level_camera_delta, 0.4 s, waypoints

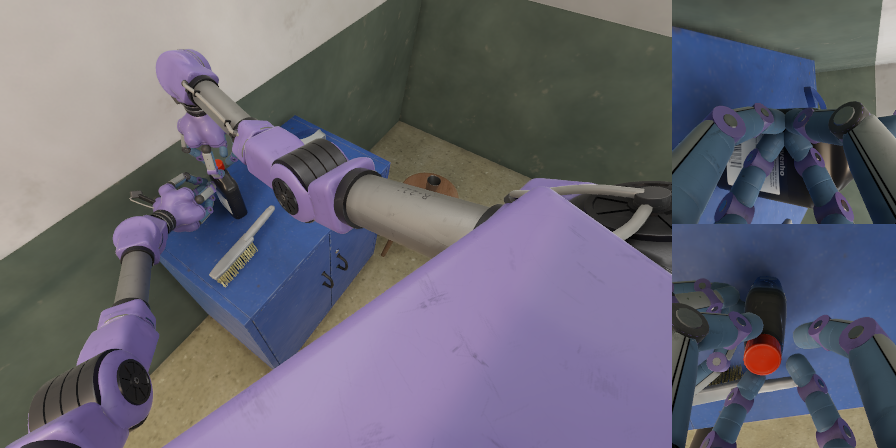R -311 641 659, -3 99 11, 100 2 5, 36, tips 0 -39 179, 25 0 179, 0 17 179, -40 0 179. L -375 725 632, 22 38 90, -41 -80 44, 6, tips 0 13 178, 11 1 178, -1 -12 178, -12 0 178. Camera 839, 0 82 57, 100 0 0

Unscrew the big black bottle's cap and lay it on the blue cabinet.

R500500500500500500486t500509500i500500500m500494499r505500502 L500500500500500500494t500499500i497501499m499503499r503498499
